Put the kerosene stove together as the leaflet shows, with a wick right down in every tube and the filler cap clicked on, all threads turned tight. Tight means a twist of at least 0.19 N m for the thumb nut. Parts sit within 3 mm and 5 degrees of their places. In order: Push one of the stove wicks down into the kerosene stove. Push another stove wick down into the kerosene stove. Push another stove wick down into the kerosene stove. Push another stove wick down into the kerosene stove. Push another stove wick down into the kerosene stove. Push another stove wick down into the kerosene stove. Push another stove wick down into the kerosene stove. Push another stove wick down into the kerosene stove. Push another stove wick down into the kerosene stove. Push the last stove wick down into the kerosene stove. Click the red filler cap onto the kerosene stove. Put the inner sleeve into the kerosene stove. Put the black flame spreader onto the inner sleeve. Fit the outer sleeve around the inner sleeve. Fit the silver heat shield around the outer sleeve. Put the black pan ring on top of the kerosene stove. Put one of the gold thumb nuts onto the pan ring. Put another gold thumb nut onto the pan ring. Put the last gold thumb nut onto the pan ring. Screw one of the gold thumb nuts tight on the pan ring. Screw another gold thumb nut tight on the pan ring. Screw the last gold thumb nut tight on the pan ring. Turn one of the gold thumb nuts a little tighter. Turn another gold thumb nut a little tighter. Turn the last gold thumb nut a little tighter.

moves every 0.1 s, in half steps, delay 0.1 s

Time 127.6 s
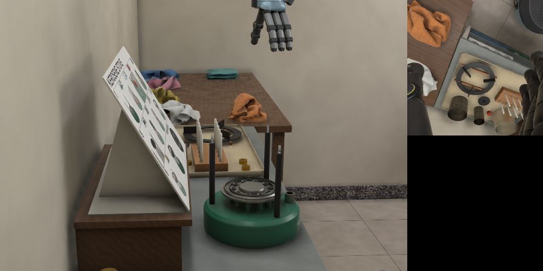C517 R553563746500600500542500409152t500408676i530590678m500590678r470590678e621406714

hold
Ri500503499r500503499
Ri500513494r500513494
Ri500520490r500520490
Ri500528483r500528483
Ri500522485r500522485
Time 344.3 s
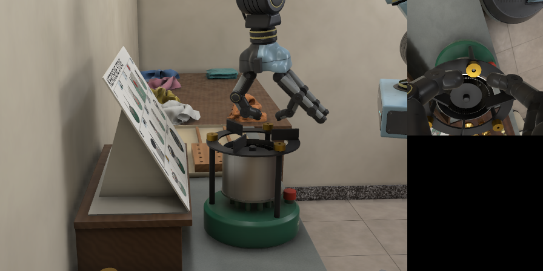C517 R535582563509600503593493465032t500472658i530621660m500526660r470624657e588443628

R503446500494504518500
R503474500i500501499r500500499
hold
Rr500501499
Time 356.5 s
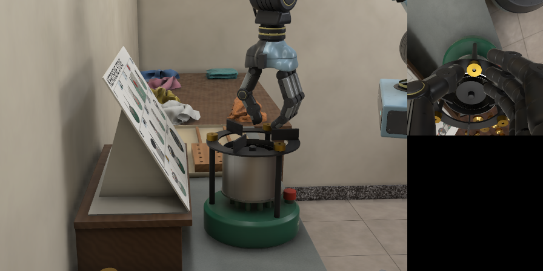C517 R535583563500600500594500465032t500471676i530526678m500526678r470526678e597439626

R502506501500408500500t500504499i500498500m500496499r500498500
R500506503500408500500t500506499i500496500m500494499r500496500
R499506502500422500500t500506500m500494500r500495500
R500504500498458499500t500505500i500496500m500496500r500495500
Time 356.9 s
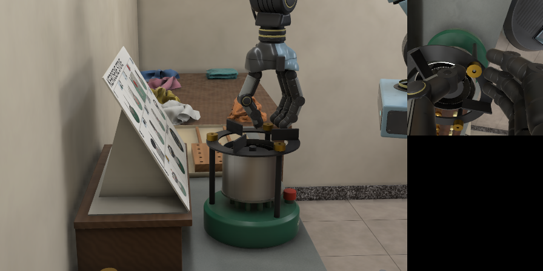C517 R535584563499600500595501532024t500475676i530523678m500522678r470523678e592441632

Rt500499500i500496500m500496500r500495500
R500500500500500500500t500499500i500496500m500501500r500496500
R500500500t500502499i500501500m500499500r500501500
R500500500500516500500t500506499i500500499m500498500r500500499
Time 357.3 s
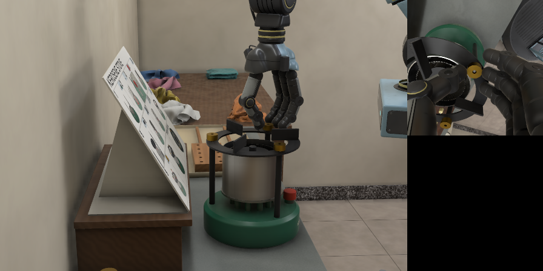C517 R535584563500600500591500542023t500475676i530519678m500521678r470518678e590443635

R503500500500552500500t500509497i500499499m500495498r500499499
R503500500500584500500t500509497i500497499m500494498r500497499
R501500498500594500500
R502500501500594500500m500496499
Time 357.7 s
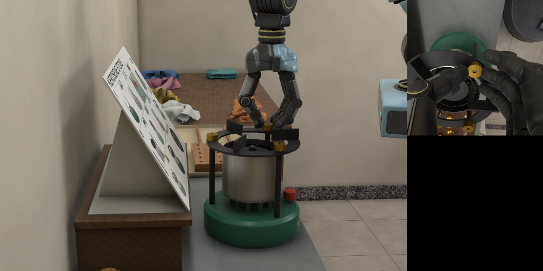C517 R535584563500600500600500500018t500478675i530518677m500519678r470517677e593441631

R502500501501594498500
R503500500501594498500r500499500
R503500500500594500500
R503500500500594500500t500507498
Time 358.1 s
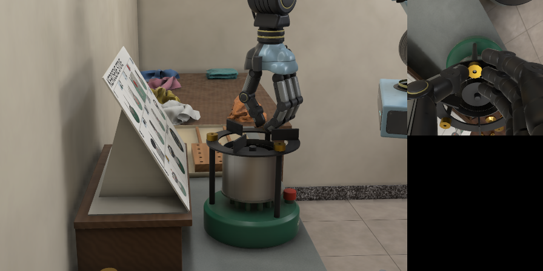C517 R535584563500600500577500436018t500479675i530517677m500520678r470516677e597439624

R503500500500594500500m500495499
R501502498500594500500m500496499
R503502500500592500500t500505499r500501500
R501500498500590500500
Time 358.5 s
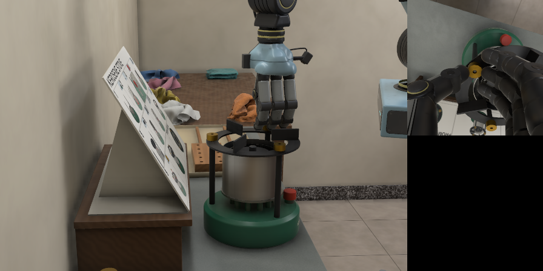C517 R535584563500600500510500400017t500479675i530517677m500520678r470516677e601437618

R501502498500590500500
R501502498500590500500
R501502498500590500500
R501502498500590500500
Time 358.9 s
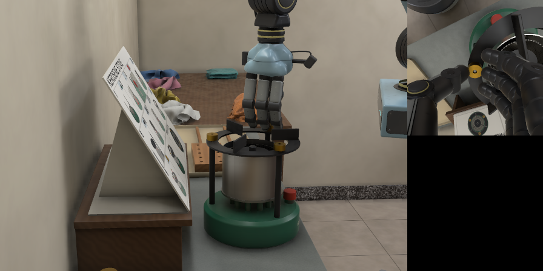C517 R535584563500600500446500416018t500479675i530517677m500520678r470517677e603437614

R501502498500590500500
R501502498500590500500
R500500500500590500500
R500500500500588500500
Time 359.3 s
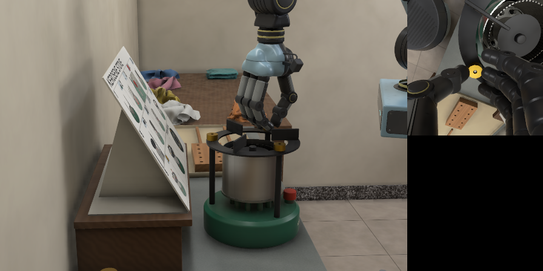C517 R535584563500600500409500459018t500479675i530517677m500520678r470517677e605437611

R500502500499588502500m500494498r500499500
R500502500499590502500
R500502500500590500500
R500502500500588500500
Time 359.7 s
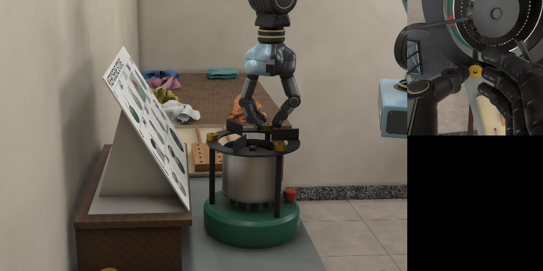C517 R535584563500600500403500525017t500479675i530517677m500520678r470516677e607436609

R500500500500588500500
R500500500502588501500
R500502500502590501500
R502502501500590500500
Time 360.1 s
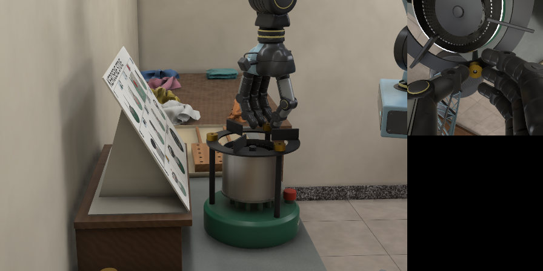C517 R535584563500600500439500579017t500479675i530517677m500520678r470516677e608436605

R500502503500588500500
R500502503500588500500
R502502501500588500500
R502502501500590500500
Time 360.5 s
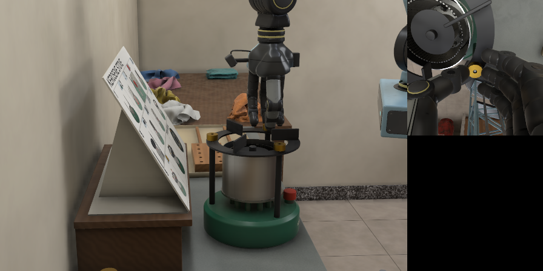C517 R535584563500600499500501600017t500479675i530517677m500520678r470516677e610436603

R502502501502590501500
R502500501503588500500m500495498
R502500501501566498500t500502499m500498499
R502498501500534500500t500500499m500501500
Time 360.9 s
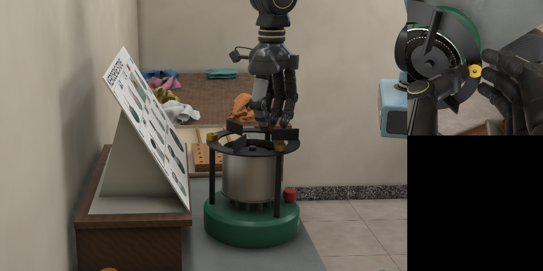C517 R535584563500600500561500579017t500479675i530517677m500519678r470516677e612436599

R500494503t500499500i500501500r500501500
R500492503500494500500m500501500
R500494500500464500500t500499500i500502500m500502500r500502500
R500498500500432500500t500498500i500504500m500503500r500504500
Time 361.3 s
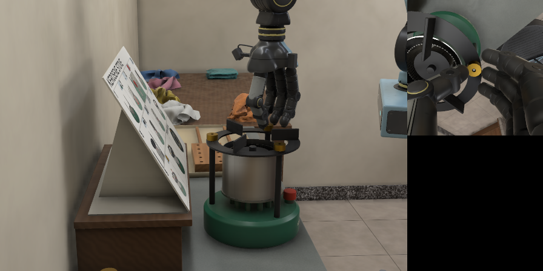C517 R535583564500600500564500577019t500478675i530518677m500520678r470516677e613436599

R499500502500416500500t500494500i500507501m500505500r500508501
R499500502500412500500r500508501
R498500499500410500500
R500500500500410500500
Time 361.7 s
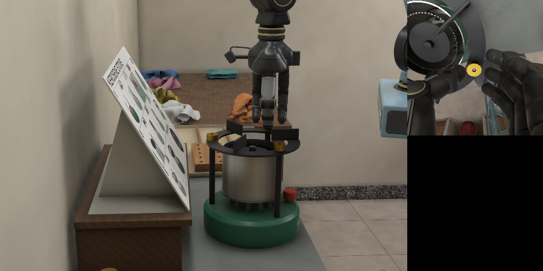C517 R535583564500600500507500600029t500473675i530524677m500525678r470524678e611436602

R500500500500412500500
R500500500500412500500
R500498500500412500500i500501500
R500500500500412500500
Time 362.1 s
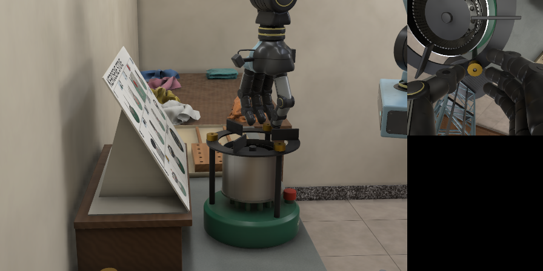C517 R535583563499600500444500583030t500472675i530525678m500526678r470525678e610436605

R500500500498410499500
R500500500500410497500
R497500500500412500500
R500500500500412500500
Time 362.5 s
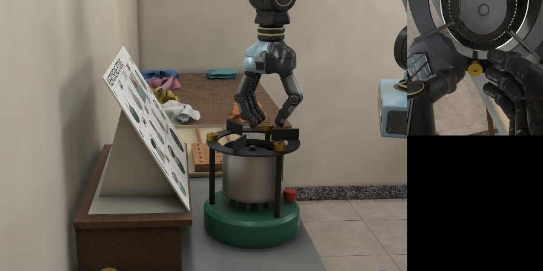C517 R535583563500600500405500530030t500472675i530526678m500526678r470525678e608436608

R502500501500412500500
R500500500500412500500
R500500500500412500500
R501500498500410500500
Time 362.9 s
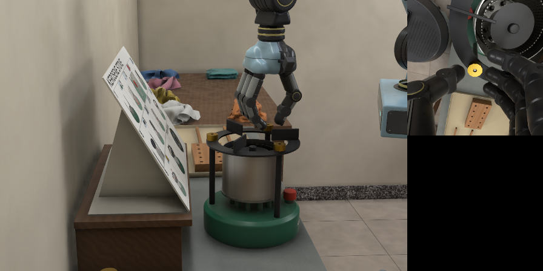C517 R535583563500600500406500465030t500472675i530526678m500526678r470525678e606436610

R500500500500410500500
R500500500501412498500
R500498500501412498500
R501498498498412499500
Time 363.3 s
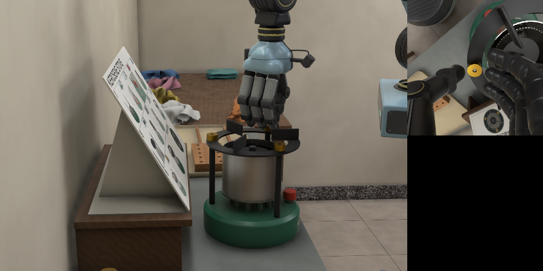C517 R535583563500600500448500415030t500472675i530526678m500526678r470525678e604437613

R502500501498412499500
R502500501500412500500
R502500501500410500500
R502500501500410500500
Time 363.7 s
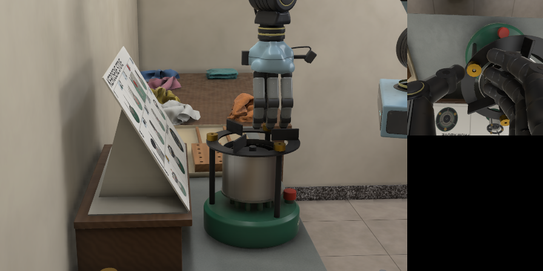C517 R535583563500600500512500401030t500472675i530526678m500526678r470525678e602437617

R502500501500412500500
R500500500500412500500
R500500500500412500500
R499500502500410500500
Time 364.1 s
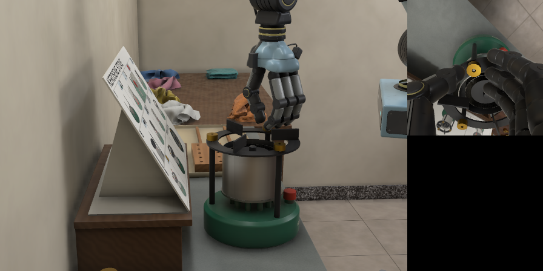C517 R536583563500600500571500429030t500472675i530526678m500526678r470525678e600438621

R502500501500408500500
R502504501500406500500
R500506500500406500500m500499500r500499500e479510524
R499506502498406499500t500504500i500496500m500496500r500496500
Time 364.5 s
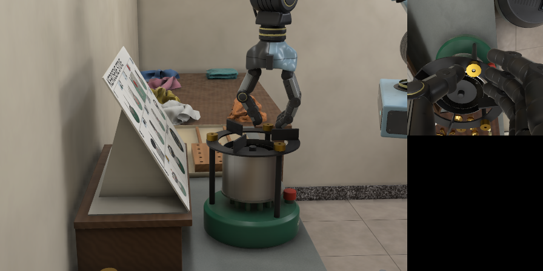C517 R536584563499600500600501491030t500472675i530526678m500526678r470525678e597439627

R500506500498408499500
R500504503500440500500m500495500r500496500
R500502500500478500500t500504500i500496500m500495500r500496500
Rt500499500i500496500m500495500r500496500
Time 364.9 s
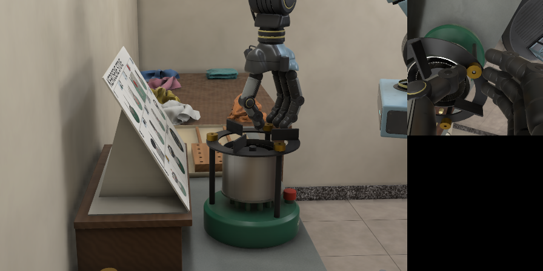C517 R535585564500600500590500543023t500475675i530522678m500521678r470521678e592442633

R500500500500500500500m500500501r500496500
Rt500501500i500501500m500499500r500501500
R500500500500506500500t500505499i500501500m500498499r500500499
R500500500500536500500t500508498i500499499m500496498r500499499
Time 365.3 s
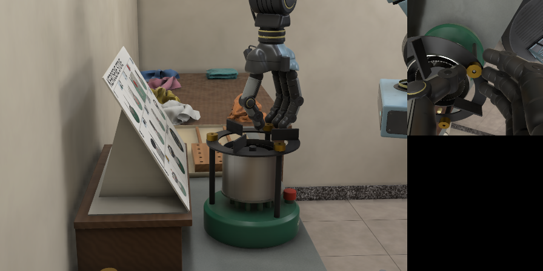C517 R535585563500600500590500543022t500475676i530520678m500520679r470519678e591442633

R500500500500570500500t500509497i500497499m500495498r500497499
R501500498500588500500m500495498
R502500501500592500500m500495499
R502500501500594500500
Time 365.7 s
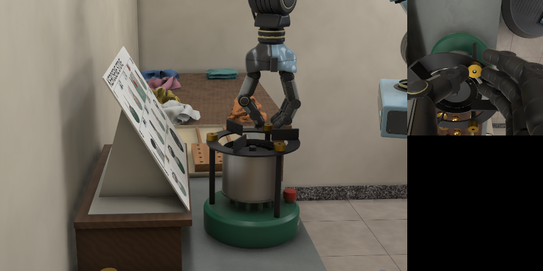C517 R535585563500600500600500493017t500479675i530518677m500519678r470516677e594440628

R503500500500594500500t500505499i500499500r500499500
R501502498500592500500t500502500i500501501m500496499r500501501
R502502501501592498500t500501500m500497499
R502500501501592498500
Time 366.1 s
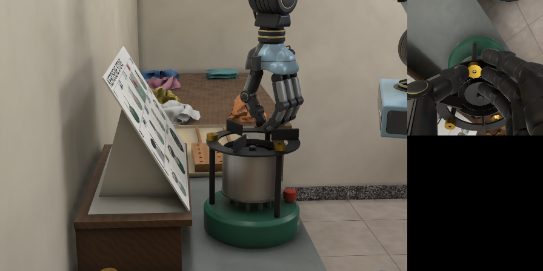C517 R535584563500600499572500431017t500478675i530518677m500519678r470516677e598438622

R500502500500592500500
R500502500500592500500t500503500i500499500m500496499r500499500
R500500500500590500500
R500502500500588500500
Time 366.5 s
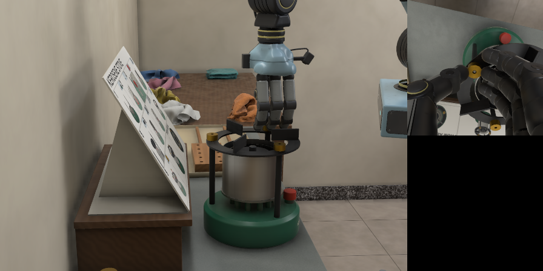C517 R535584563500600500503500400018t500478675i530518678m500519678r470516678e602437617

R500502500500588500500t500503499
R500502500500588500500
R500502500500588500500
R500502500500588500500m500495499
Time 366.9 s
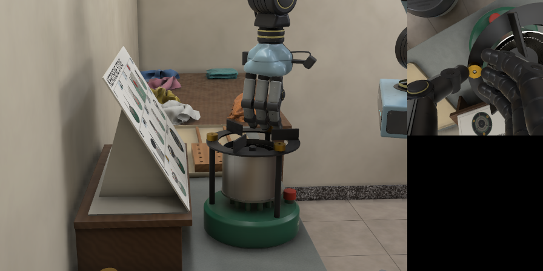C517 R535584563500600500448500414017t500479675i530517678m500519678r470516677e603437614

R500502500500588500500
R500502500500588500500
R500502500500588500500
R500502500500588500500
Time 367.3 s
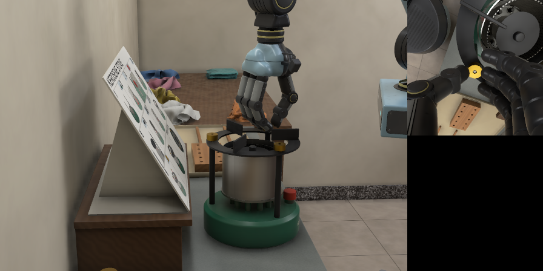C517 R535584563500600500407500464017t500479675i530517678m500519679r470516677e605437610

R500502500502588501500
R502502501502588501500
R502502501500588500500
R500502503500588500500
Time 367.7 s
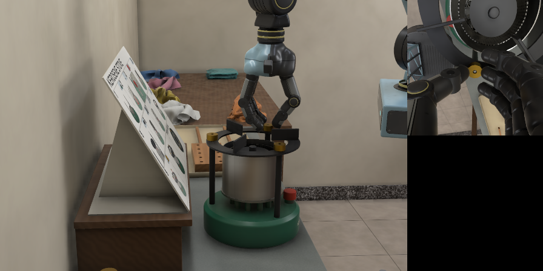C517 R535584563500600500404500529017t500479675i530517678m500519679r470516677e607436607

R500502503500588500500
R502502501500588500500
R502502501500588500500
R502502501502588501500
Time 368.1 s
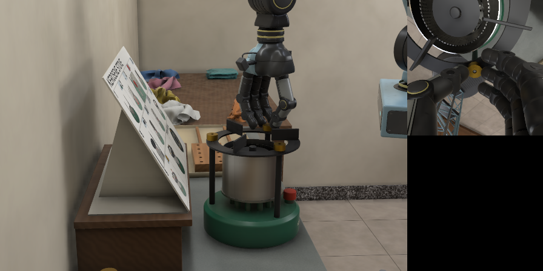C517 R535584564500600499449501586017t500479675i530517678m500519679r470516677e609436604

R502502501502588501500
R502502501500588500500
R502502501500588500500
R502502501500588500500
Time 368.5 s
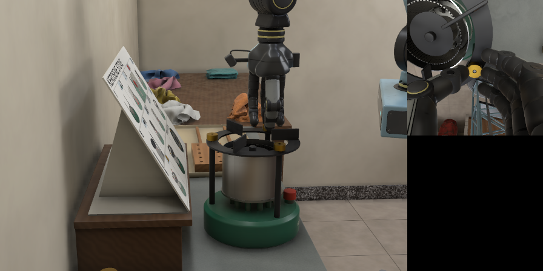C517 R535584564500600499504501600017t500479675i530517678m500519679r470516677e610436602

R502502501500588500500
R502502501500588500500
R502500501503566500500t500501500m500498500
R500498500501536498500t500501500m500501500
